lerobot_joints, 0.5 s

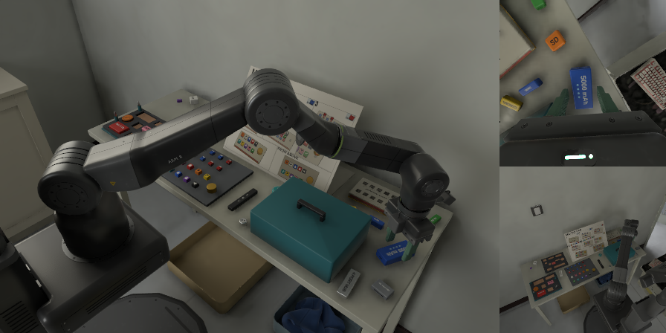R joints 42 76 33 0 71 -14, 561 -536 37, -1 0 -100, -46 -89 0, 54. Torso joints 450. Base. Camera -116 -669 759, 57 54 -62, 68 -73 -1
{"j1.pos": 41.7, "j2.pos": 75.7, "j3.pos": 33.0, "j4.pos": -0.3, "j5.pos": 71.3, "j6.pos": -14.0, "grip.pos": 49, "t1.pos": 449.8, "forward.pos": 0.0, "left.pos": 0.0, "turn_left.pos": 0.0}

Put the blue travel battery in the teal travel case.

{"j1.pos": 41.7, "j2.pos": 76.7, "j3.pos": 33.1, "j4.pos": -0.3, "j5.pos": 70.2, "j6.pos": -14.0, "grip.pos": 49, "t1.pos": 449.8, "forward.pos": 0.0, "left.pos": 0.0, "turn_left.pos": 0.0}
